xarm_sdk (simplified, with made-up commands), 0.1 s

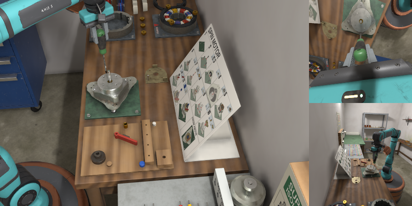R 524 181 1049, 1 0 -100, -99 -12 -1, 31. Camera 233 -841 1801, 30 62 -73, 89 -46 -1
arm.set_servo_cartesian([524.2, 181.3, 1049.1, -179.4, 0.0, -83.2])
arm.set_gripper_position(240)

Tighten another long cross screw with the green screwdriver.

arm.set_servo_cartesian([523.7, 181.7, 1048.9, -179.7, -0.1, -50.2])
arm.set_gripper_position(167)
